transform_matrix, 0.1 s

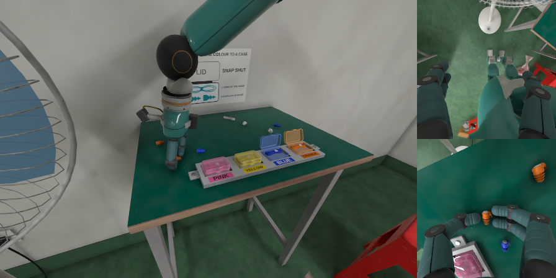R 448 -219 1, 12 8 -99, 71 -70 3, 17, tips 0 -18 129, 12 16 131, -12 17 130. L 259 170 317, -1 0 -100, 0 -100 0, 126, tips 0 75 145, 12 -74 147, -12 -74 147. Base. Head -45 31. Camera 171 -64 248, 61 -61 -51, -71 -71 0
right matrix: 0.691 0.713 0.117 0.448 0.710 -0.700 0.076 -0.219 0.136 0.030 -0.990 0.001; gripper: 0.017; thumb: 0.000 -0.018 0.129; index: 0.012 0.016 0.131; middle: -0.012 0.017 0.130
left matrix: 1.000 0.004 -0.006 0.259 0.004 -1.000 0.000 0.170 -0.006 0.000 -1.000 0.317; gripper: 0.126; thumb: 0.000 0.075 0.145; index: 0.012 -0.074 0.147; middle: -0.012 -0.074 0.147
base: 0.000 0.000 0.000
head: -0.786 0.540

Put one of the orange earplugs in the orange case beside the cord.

right matrix: 0.686 0.718 0.117 0.448 0.715 -0.695 0.079 -0.219 0.138 0.029 -0.990 0.003; gripper: 0.010; thumb: 0.000 -0.015 0.129; index: 0.012 0.011 0.131; middle: -0.012 0.013 0.131
left matrix: 1.000 0.004 -0.004 0.259 0.004 -1.000 -0.001 0.169 -0.004 0.001 -1.000 0.317
